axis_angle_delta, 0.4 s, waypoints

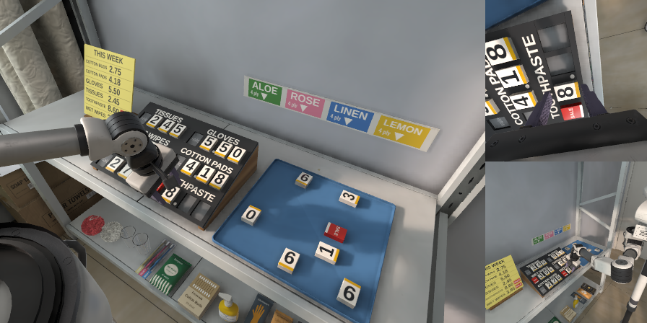R 598 235 60, 30 0 -95, -95 2 -30, 54. Base. Camera 277 -149 567, 66 36 -66, 50 -87 2

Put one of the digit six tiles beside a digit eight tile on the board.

position: -0.5 -13.2 1.9; rotation: -0.06 0.99 0.13 7.3
base: 0.0 0.0 0.0
